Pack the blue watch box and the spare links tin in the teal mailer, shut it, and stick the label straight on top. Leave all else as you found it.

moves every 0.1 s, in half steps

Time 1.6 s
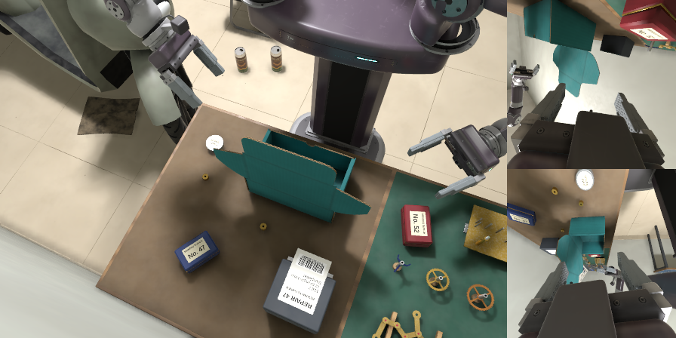C565 R463673379556573461540518590094e450566410 L572692332408507462538503408094e642623341

hold
hold
hold
R495504491500496506484
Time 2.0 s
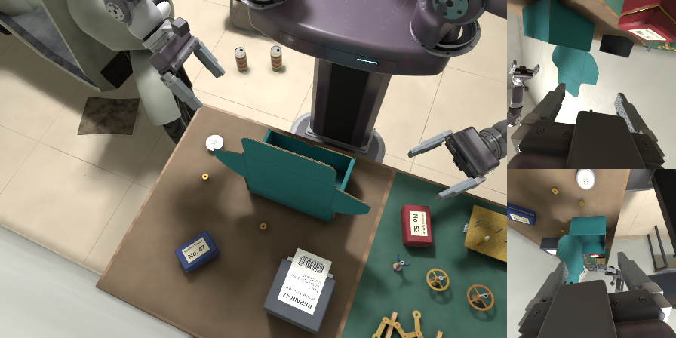C565 R463673379555574461539518590094e450566410 L572692332408507462538503408094e642623341

R490512474500492511500
R483522453501486518500
R479532433503482527500
R475540420503478535500
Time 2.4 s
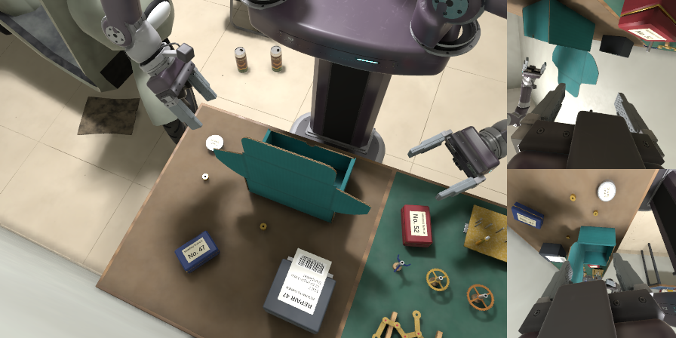C565 R459680366546583469524522594078e452568401 L572692331408507462538503408094e642623341

R475544414501474540500
R475544411501472540500
R475542411501472540500
R475542411501474543500
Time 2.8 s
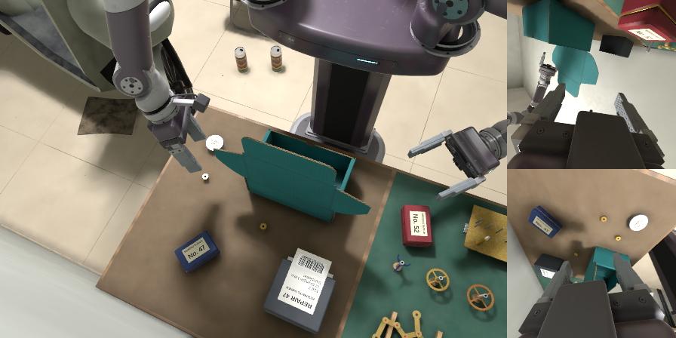C565 R454690346526594479497523597078e458574385 L572692331408507462539503408094e642623341

R480542410501474543500
R482540407501472543500
R487540409501472543500
R491540410500472541500
